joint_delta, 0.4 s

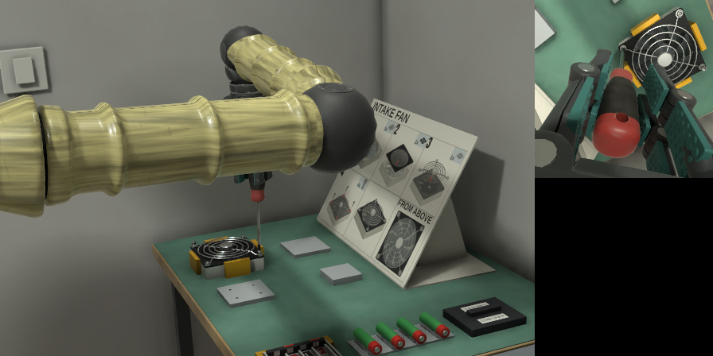R joints 85 15 97 88 -95 -96 48, 763 123 200, 0 0 -100, -40 92 0, 31. Torso joints 678. Base. Camera -109 -1119 631, 57 78 -28, 80 -60 -6

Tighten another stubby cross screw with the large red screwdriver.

R492495510497495492925469 T499 B500500500
